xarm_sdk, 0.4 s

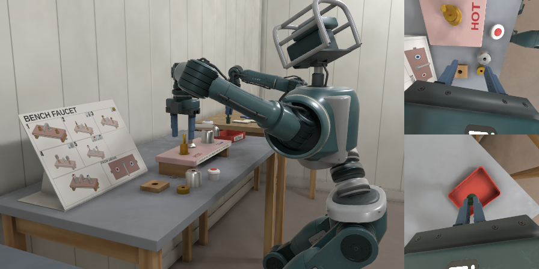R 534 -524 143, 22 -15 -97, -59 -81 -1, 9. L 436 161 166, 0 0 -100, -98 19 0, 59. Base. Camera -166 1305 434, 41 -89 -20, -91 -42 0
right.set_servo_cartesian([534.1, -523.7, 143.0, -179.4, -15.1, -36.2])
right.set_gripper_position(72)
left.set_servo_cartesian([436.4, 160.7, 165.7, -180.0, -0.2, -101.0])
left.set_gripper_position(460)
base.move(0.0, 0.0, 0.0)

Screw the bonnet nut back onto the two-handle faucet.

right.set_servo_cartesian([534.1, -523.6, 143.2, -179.5, -15.2, -36.2])
right.set_gripper_position(3)
left.set_servo_cartesian([397.9, 237.4, 132.8, -180.5, -0.4, -98.9])
base.move(-0.1, 0.0, 0.0)
